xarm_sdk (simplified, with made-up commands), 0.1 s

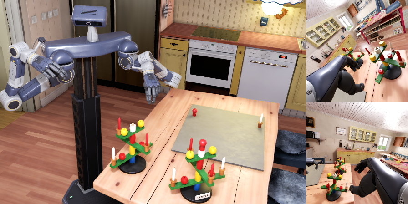R 338 -303 473, 35 58 -74, 91 0 42, 46, tips 15 16 125, 23 77 126, 6 78 126, -10 40 66, -21 39 59. L 467 106 299, 21 -9 -97, -93 29 -23, 45, tips 15 -17 125, 24 -77 126, 6 -77 126, -10 -40 66, -21 -39 59. Base. Camera 1670 -757 1063, -71 53 -46, 57 82 4
right.set_servo_cartesian([338.1, -303.3, 472.8, 150.3, -31.5, 106.6])
right.set_gripper_position(408)
right.move_thumb(15.1, 16.4, 124.7)
right.move_index(23.4, 77.3, 125.6)
right.move_middle(6.2, 77.7, 125.7)
right.move_ring(-9.8, 40.3, 65.9)
right.move_little(-21.2, 38.9, 59.3)
left.set_servo_cartesian([467.2, 105.7, 299.3, -166.9, -1.4, -107.4])
left.set_gripper_position(398)
left.move_thumb(14.7, -16.9, 124.7)
left.move_index(24.0, -76.7, 125.8)
left.move_middle(6.2, -77.1, 125.5)
left.move_ring(-9.6, -39.9, 65.8)
left.move_little(-21.3, -39.1, 59.5)
base.move(0.0, 0.0, 0.0)

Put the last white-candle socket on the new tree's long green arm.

right.set_servo_cartesian([338.1, -303.4, 472.8, 150.3, -31.4, 106.6])
right.set_gripper_position(409)
right.move_thumb(15.2, 16.2, 124.7)
right.move_middle(6.2, 77.3, 125.7)
right.move_ring(-9.9, 40.8, 65.4)
right.move_little(-21.0, 39.6, 58.5)
left.set_servo_cartesian([461.0, 156.6, 288.8, -168.0, -0.9, -102.3])
left.set_gripper_position(400)
left.move_thumb(14.8, -16.7, 124.7)
left.move_index(24.0, -76.7, 125.7)
left.move_middle(6.2, -77.4, 125.5)
left.move_ring(-9.7, -40.3, 66.1)
left.move_little(-21.2, -39.1, 58.9)
